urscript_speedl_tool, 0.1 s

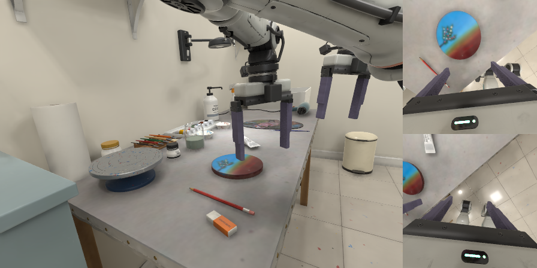R 402 132 588, -12 99 -1, 98 12 19, 106. L 143 178 471, 1 100 0, 92 -1 39, 128. Camera 261, -2 26 97, 100 8 0

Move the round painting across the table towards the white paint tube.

speedl(in_tool([0.020, -0.147, 0.076, 0.66, 0.06, 0.14]), a=5) # right
rq_move(66) # right
speedl(in_tool([0.089, -0.071, 0.007, 0.01, -0.08, -0.99]), a=5) # left
rq_move(0) # left
